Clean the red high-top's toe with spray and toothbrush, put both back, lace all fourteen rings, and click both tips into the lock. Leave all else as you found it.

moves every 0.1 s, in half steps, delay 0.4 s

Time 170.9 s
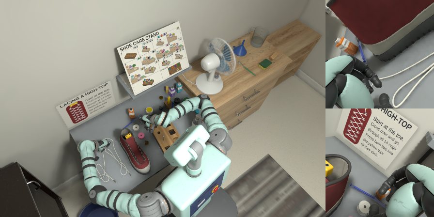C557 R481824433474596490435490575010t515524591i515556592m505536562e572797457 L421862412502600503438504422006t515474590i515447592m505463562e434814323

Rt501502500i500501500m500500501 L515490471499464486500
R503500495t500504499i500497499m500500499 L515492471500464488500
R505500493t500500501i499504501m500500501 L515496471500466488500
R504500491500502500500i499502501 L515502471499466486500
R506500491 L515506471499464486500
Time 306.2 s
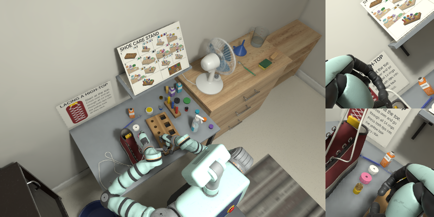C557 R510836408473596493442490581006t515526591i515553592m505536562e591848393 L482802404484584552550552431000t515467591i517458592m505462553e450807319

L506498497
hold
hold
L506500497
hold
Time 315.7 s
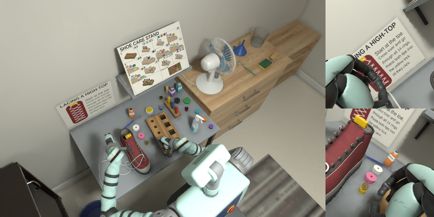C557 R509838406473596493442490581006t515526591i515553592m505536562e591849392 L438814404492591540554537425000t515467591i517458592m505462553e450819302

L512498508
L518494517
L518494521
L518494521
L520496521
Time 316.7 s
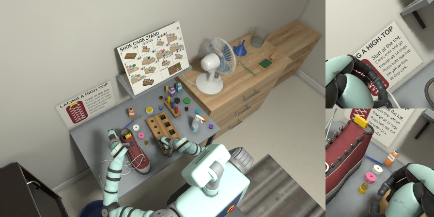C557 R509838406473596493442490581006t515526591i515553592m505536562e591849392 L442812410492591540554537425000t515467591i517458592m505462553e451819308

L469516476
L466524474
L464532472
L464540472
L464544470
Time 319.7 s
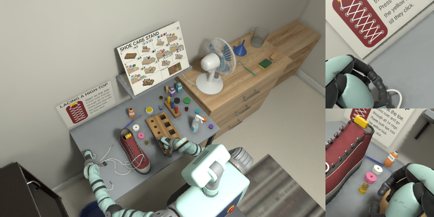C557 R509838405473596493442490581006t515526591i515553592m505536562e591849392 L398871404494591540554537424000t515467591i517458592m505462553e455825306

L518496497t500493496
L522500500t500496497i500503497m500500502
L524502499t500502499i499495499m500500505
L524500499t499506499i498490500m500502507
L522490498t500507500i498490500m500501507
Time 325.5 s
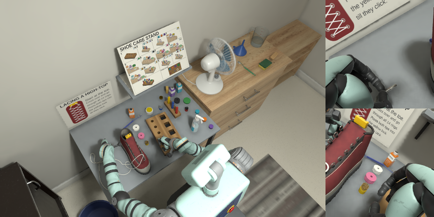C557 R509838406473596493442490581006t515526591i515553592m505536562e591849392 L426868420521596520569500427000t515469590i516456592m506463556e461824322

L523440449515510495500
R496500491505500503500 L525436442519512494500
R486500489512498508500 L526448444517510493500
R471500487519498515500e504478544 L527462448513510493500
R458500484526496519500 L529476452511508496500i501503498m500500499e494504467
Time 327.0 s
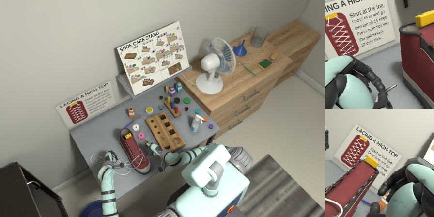C557 R488837400445578529449441562006t515526591i515553592m505536562e589843401 L442846392534585541556517419000t515469590i516457592m506463555e458833282

R468544504e468482504 L562530514506504497500t501497499i500502498m500500501
R485538509 L542524516
R500526500 L525514513502502500500m500500502
R512516488 L516508507
R515512481 L511504502
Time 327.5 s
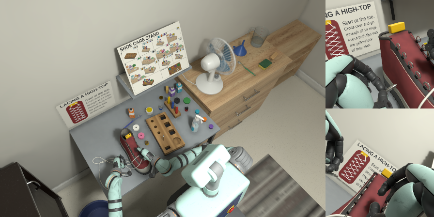C557 R473844398437567539455427552006t515526591i515553592m505536562e580841399 L456848387540579547552523418000t515469590i516457592m506463554e465839275

R513508483 L511504502
R508490488 L511504504
R504474491 L509504504
R503478493 L509502502
hold
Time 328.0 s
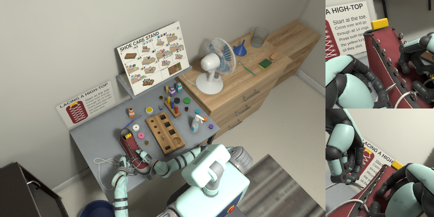C557 R472851397437567539454428552006t515527591i515553592m505536562e580842398 L463852391541578548551524417000t515469591i516456592m506463556e469843277

hold
hold
hold
R504502499
R504502501
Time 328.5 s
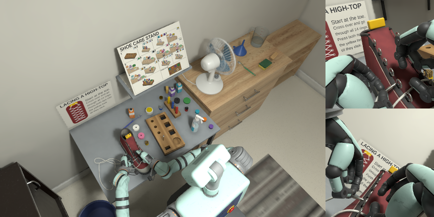C557 R473847395437568539454428552006t515526591i515553592m505536562e580842397 L464852392541578548551524417000t515469591i516456592m506463556e470843278

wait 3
R504500497491502494500e485488509 L506498497499498515500
R502500500479504488500 L507496497499498527500
R500502500482504491500 L510496500500500520500
R500506498489502494500 L513498504
R498508498491502494500 L515498505
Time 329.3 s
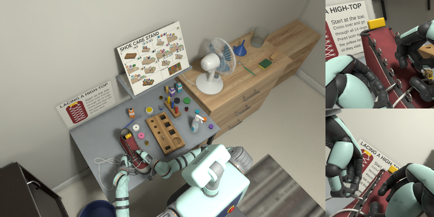C557 R473847395438569538454429553006t515526591i515553592m505536562e580842397 L464852391539579548551524418000t515469591i516456592m506463556e470843278

R498508500493502495500 L515498505
R500508500493502495500 L513498506
R500508498493502495500 L513498504
R500504498496500499500 L510498500
hold
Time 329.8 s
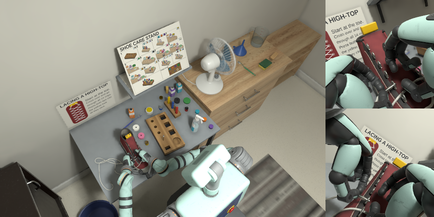C557 R472849396445578530451441564006t515526591i515553592m505536562e578843395 L466851392530583548548530418000t515469591i516456592m506463556e472845279

R504502499
hold
hold
hold
R501500496
hold
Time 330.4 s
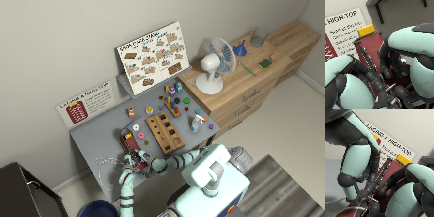C557 R471850396446580527450444566006t515526591i515553592m505536562e577843394 L467851393530583548548530418000t515469591i516456592m506463556e473846280

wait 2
Rt500504500i501495500
hold
Rt500504500
Rt500503500i500495500
Rt500503500i500495500
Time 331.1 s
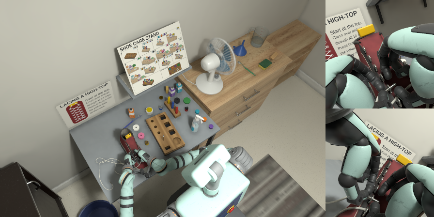C557 R471850395446580527450444566006t515526591i515553592m505536562e577843394 L467851393530583548548530418000t515469591i516456592m506463556e473846280

Ri500495500
Rt500504500i501496500
Rt500504500
Rt500501499i500498499
Rt500503497i500496497m500500499
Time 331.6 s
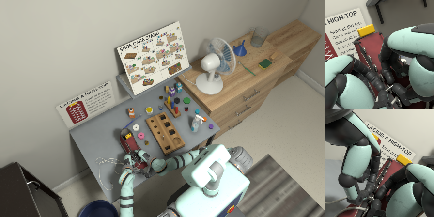C557 R471850395446580527450444566000t515531591i516545592m505536562e577843394 L467851393530583548548530418000t515469591i516456592m506463556e473846280

Rm500500497
Rt500505497i501495497
Rm500500497
Rm500500497
hold
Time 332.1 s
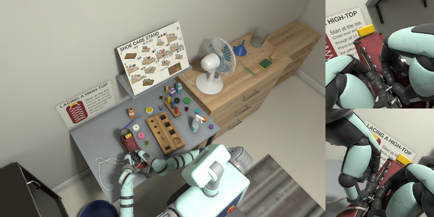C557 R471850395446580527450444566000t515532591i516544592m505536561e577843394 L467851393530583548548530418000t516469591i516456592m506463556e473846280

Lt500498499i500501500
Rm500500498 Lt500499500i500501500
Lt500501500i500499500
Lt500502500i500498500
Rt501505498m500501499 Lt500503500i500497500
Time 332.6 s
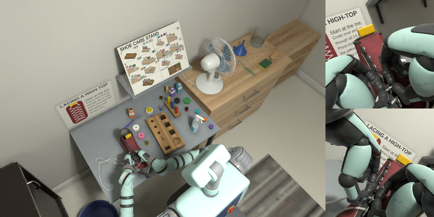C557 R471850395446580527450444566000t515532591i516544592m506536557e577843394 L467851393530583548548530418000t516469591i516456592m506463556e473846280

Lt500504500i499496500
Lt500505500i499493500m500500502
Lt499503500m500501504
Lm500500504
Lm500500504
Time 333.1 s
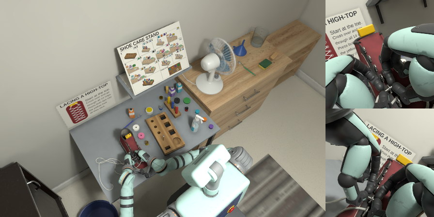C557 R471850395446580527450444566000t515532591i516544592m506537555e577843394 L467851393530583548548530418000t515471591i516454592m506463556e473846280

R506502499502502498500 L504498497
R511502504503504495500 L503494493
R515500505503504493500 L502492489
R513500504503502495500 L497490486
R511498502504502497500 L495490485e490494512
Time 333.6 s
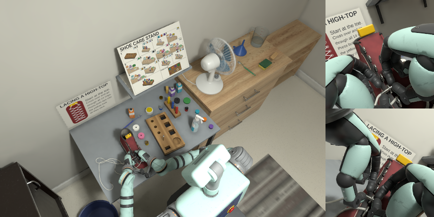C557 R471850396447580527450444566000t515532591i516544592m506537555e577843394 L467851393530583548548530418007t515474591i515447592m506463561e473846280

R511498502 L493490485e490494512
R510500500502500498500 L496492489e486492513
L501496494e487494517
L504500497e490496520
Le492496522
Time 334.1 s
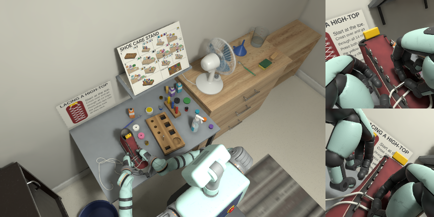C557 R474849397451582531450445566000t515532591i516544592m506537555e577843393 L466848390530583548548530418007t515475591i515447592m506463562e472845278

hold
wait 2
R509490504
R516482509e498486523
R520488508e501488524
R518496507502502500500e502490520
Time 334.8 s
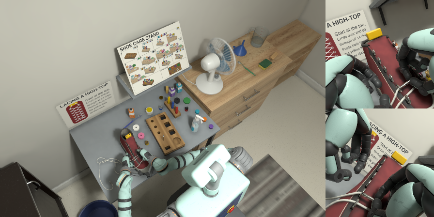C557 R474849397452582531449445566000t515532591i516544592m506537555e578844394 L465847389530583548548530418007t515475591i515447592m506463562e472844277

R516502507505506493500 L507492495
R513504504508508490500 L509486492500498502500
R508500498505500503500 L513484495502494510500
R503494495500490518500 L517482503501488518500
R502492498499486527500 L520482506503484524500
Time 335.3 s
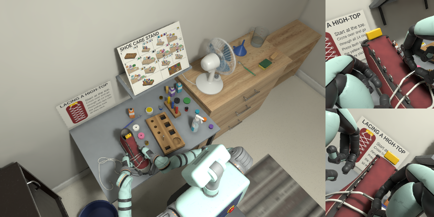C557 R478847400452582532449445566000t515532591i516544592m506537555e580843396 L465847389530583547548530418007t515475591i515447592m506463562e472844277

R502492500497486527500 L520482506503484524500
R502492498497486527500 L520484506502486522500
R499492496497488529500e513482534 L518484509502488520500
R497492496497486529500 L518486511501490518500
R498494498497486527500 L518488511503490518500
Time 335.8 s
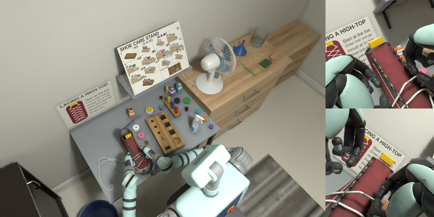C557 R478845400445577532452439563000t515532591i516544592m506537555e583843398 L467843389516585551551537422007t515475591i515447592m506463562e476848280

R500494498497486527500 L520492510503490516500
R499494496497486525500 L518492511501490514500
R499496496499492515500 L511494506500494510500
L506500501
R501500496500500502500
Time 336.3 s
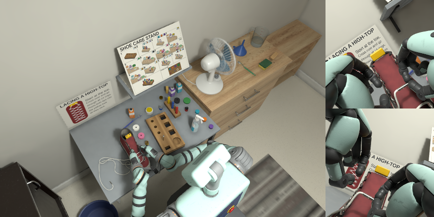C557 R477842400423560522462430560000t515532591i516544592m506537555e590842404 L471838392494584553552548429007t515475591i515447592m506463562e485852287

hold
R504502497
hold
hold
L504502497
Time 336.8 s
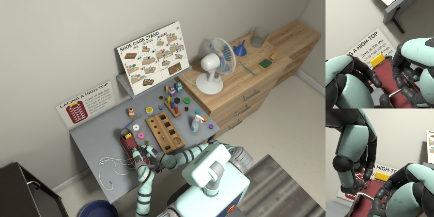C557 R476841400415550516467426559000t515532591i516544592m506537555e592842405 L473837394485584553551552432007t515475591i515447592m506463562e488853290

L504504497
hold
R502500498
hold
hold
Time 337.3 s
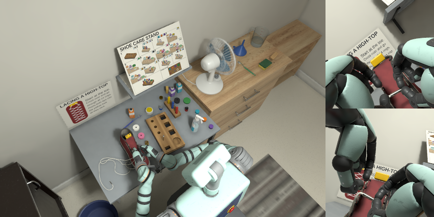C557 R476841400415550516467426559000t515532591i516544592m506537555e592842405 L473837394485584553551552432007t515475591i515447592m506463562e488853290

hold
L505508505498492502500
L508516511498484502500
L508518511498488502500
L503516507
L501510504
